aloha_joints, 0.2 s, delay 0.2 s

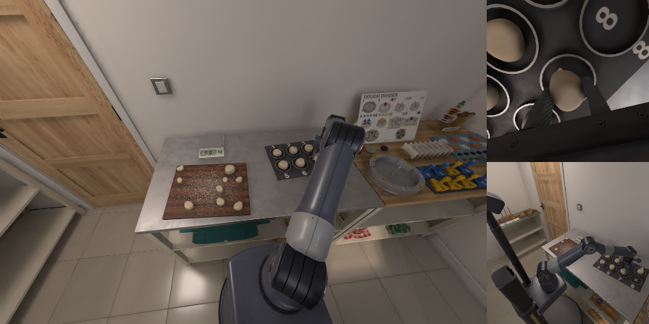R joints 37 68 40 0 72 0, 566 -388 47, 0 0 -100, -61 -79 0, 44. Torso joints 543. Base. Head -10 48. Camera 19 138 707, 66 -12 -74, -18 -98 0
[0.653, 1.186, 0.696, -0.005, 1.260, 0.003, 0.40, 0.543, 0.000, 0.000, 0.000, -0.176, 0.839]

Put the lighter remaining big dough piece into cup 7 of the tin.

[0.653, 1.221, 0.703, -0.005, 1.218, 0.004, 0.38, 0.543, 0.000, 0.000, 0.000, -0.176, 0.839]
